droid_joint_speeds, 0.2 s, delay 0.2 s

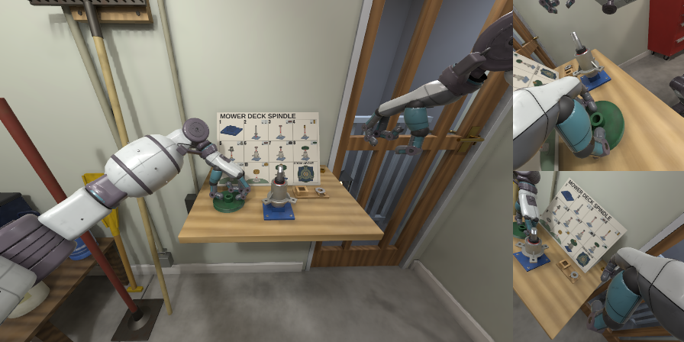R joints 106 66 -34 112 -98 94 -160, 683 -367 218, -1 0 -100, 95 31 0, 29, tips 24 23 133, 24 92 135, 9 54 93. L joints 107 32 -56 83 105 -93 -42, 756 68 12, -20 3 -98, 11 99 0, 24, tips 25 -27 133, 25 -89 135, 9 -54 93. Torso joints 283. Camera 268 -4 380, 88 -4 -47, -5 -100 0

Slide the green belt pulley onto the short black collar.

[0.00, 0.00, 0.00, 0.00, 0.00, 0.00, 0.00, 0.75, 0.000, 0.000, 0.000, 0.000, 0.000, 0.000, 0.000, 0.000, 0.000, 0.00, 0.00, 0.00, 0.00, 0.00, 0.00, 0.00, 0.85, 0.000, -0.020, 0.000, 0.005, 0.020, 0.000, 0.000, 0.000, 0.000, 0.000]
